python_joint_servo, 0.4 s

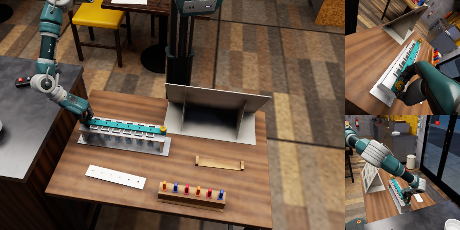R joints 56 86 -99 72 -33 61 58, 325 -503 128, 0 0 -100, 24 97 0, 19, tips 15 29 124, 23 64 125, 6 63 125, -10 43 56, -22 42 51. Torso joints 881. Base. Camera 1197 -328 1099, -64 15 -75, 19 98 4
arm.servo_j([0.975, 1.505, -1.736, 1.251, -0.579, 1.064, 1.016])
arm.gripper.move(0.019)
arm.move_thumb(0.015, 0.029, 0.124)
arm.move_index(0.023, 0.064, 0.125)
arm.move_middle(0.006, 0.063, 0.125)
arm.move_ring(-0.010, 0.043, 0.056)
arm.move_little(-0.022, 0.042, 0.051)
torso.move(0.881)
base.move(0.000, 0.000, 0.000)

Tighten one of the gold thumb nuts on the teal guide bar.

arm.servo_j([0.975, 1.500, -1.734, 1.243, -0.587, 1.081, 0.997])
arm.gripper.move(0.007)
arm.move_thumb(0.014, 0.029, 0.124)
arm.move_middle(0.006, 0.062, 0.125)
arm.move_ring(-0.011, 0.042, 0.056)
